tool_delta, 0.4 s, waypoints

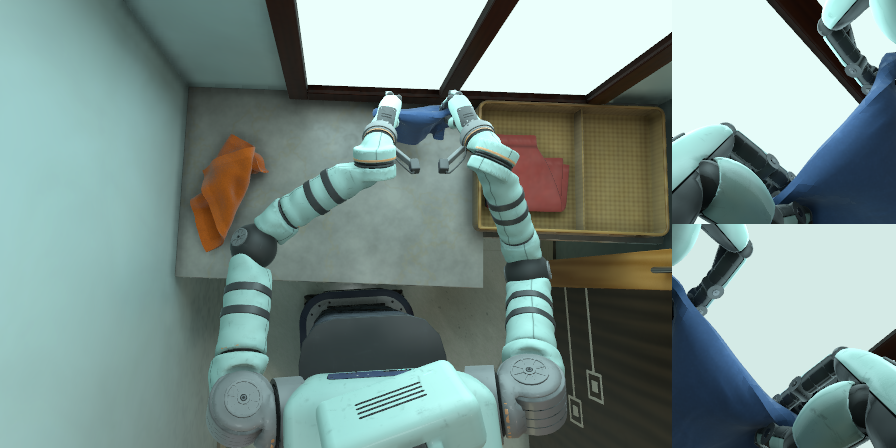R 237 1006 357, -12 94 31, -19 -33 92, 4, tips 14 28 104, 19 43 106, 2 46 104. L 122 1005 356, 11 94 32, -17 33 -93, 4, tips 12 -27 104, 18 -42 105, 2 -44 104. Base. Camera 1989, 0 99 11, 100 0 0

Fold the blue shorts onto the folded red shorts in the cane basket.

R500500500500500500496t503533483i495475485m501492496 L500500500500500500496t505465482i496526485m501508496
